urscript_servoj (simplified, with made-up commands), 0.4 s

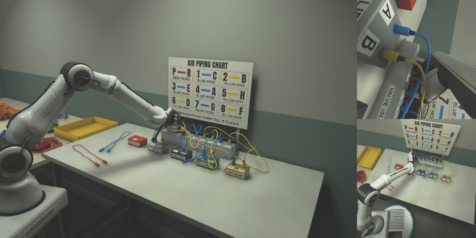R joints 37 38 89 -52 -32 -17, 783 -444 93, 56 -69 -45, 78 63 0, 0, tips 25 52 154, 26 79 156, 10 65 89, -14 62 79, -31 59 72. Torso joints 471. Base. Camera -599 -744 596, 93 22 -30, 24 -97 1
servoj([0.6386, 0.6696, 1.5595, -0.9157, -0.5571, -0.2990])
rq_move(255)
set_thumb([0.025, 0.052, 0.154])
set_index([0.026, 0.079, 0.156])
set_middle([0.010, 0.065, 0.089])
set_ring([-0.014, 0.062, 0.079])
set_little([-0.031, 0.059, 0.072])
set_torso([0.471])
set_base([0.000, 0.000, 0.0000])

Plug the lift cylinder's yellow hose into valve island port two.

servoj([0.6383, 0.6879, 1.5632, -0.8783, -0.5688, -0.3347])
rq_move(254)
set_thumb([0.028, 0.067, 0.147])
set_index([0.029, 0.064, 0.148])
set_ring([-0.015, 0.062, 0.079])
set_little([-0.030, 0.059, 0.073])
set_base([0.000, 0.000, -0.0003])
